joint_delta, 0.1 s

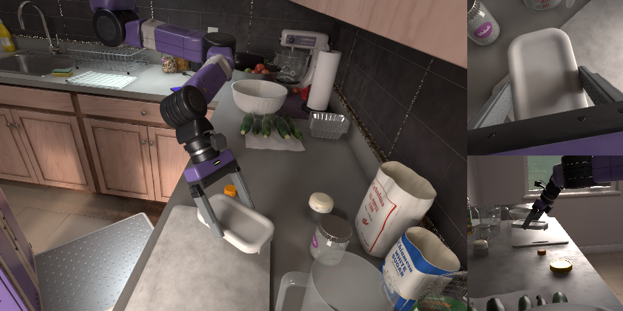R joints 54 86 98 89 129 70 -76, 290 -713 86, 13 -58 -81, -97 -23 0, 97. Torso joints 471. Camera 11 -1025 509, 55 65 -53, 79 -61 7

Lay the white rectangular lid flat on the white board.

R560506506446484468534491 T493
